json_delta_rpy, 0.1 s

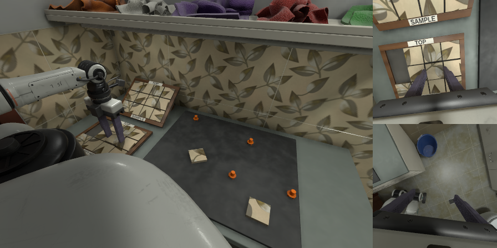R 419 -336 219, 0 0 -100, 0 -100 0, 128. L 159 637 33, 0 0 -100, 51 -86 0, 55. Base. Head 56 38. Camera 118 72 477, 44 65 -62, 83 -56 0

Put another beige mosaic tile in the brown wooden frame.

{"left": {"grip": 0.51}}
